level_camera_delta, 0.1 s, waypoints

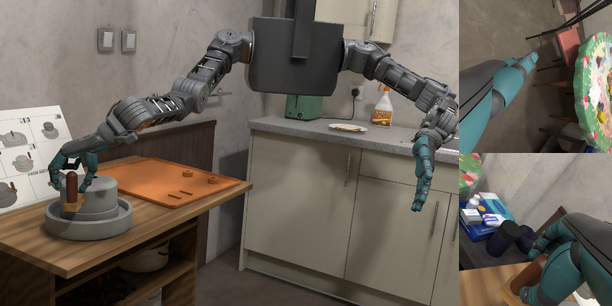R -354 358 1081, -21 98 0, -94 -20 -29, 40, tips 15 19 124, 24 74 125, 7 74 126, -10 41 64. L 408 259 1078, -95 19 -26, -32 -68 66, 29, tips 55 -104 74, 27 -144 97, 5 -153 102, -18 -145 97. Base. Camera 518, 2 23 97, 100 -7 0

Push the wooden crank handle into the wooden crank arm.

R499483501500500502490t500506500i500496500m500494499r500500502 L500500500501500500499t500500501i500500500m499500500r500500500 B500500500
